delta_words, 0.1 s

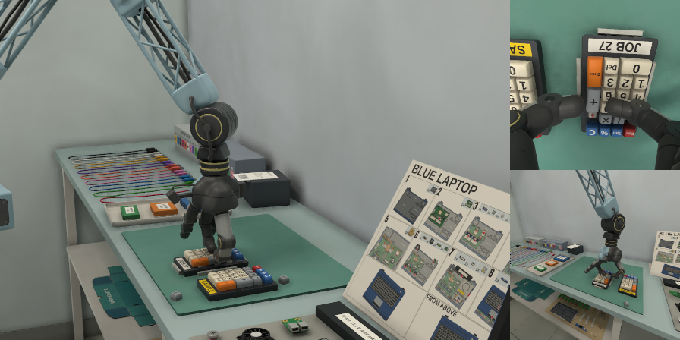R -85 524 1409, -1 100 0, -37 0 93, 23, tips 0 -24 158, 30 124 157, 0 22 160, -30 123 158. Camera 561, 0 24 97, 100 1 0

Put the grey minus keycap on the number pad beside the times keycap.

R up 2 close 1t500499501i500500500m500499500r500500499
